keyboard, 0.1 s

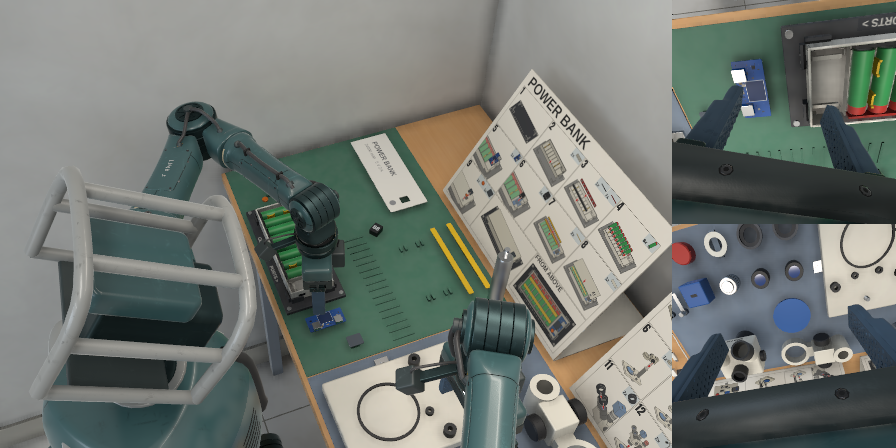R 154 855 415, 0 100 0, -36 0 93, 110. L -40 1069 774, 0 100 0, -3 0 100, 72. Base. Camera 1125, -1 76 65, 100 1 0

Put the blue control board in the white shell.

L> d3 s6 e10
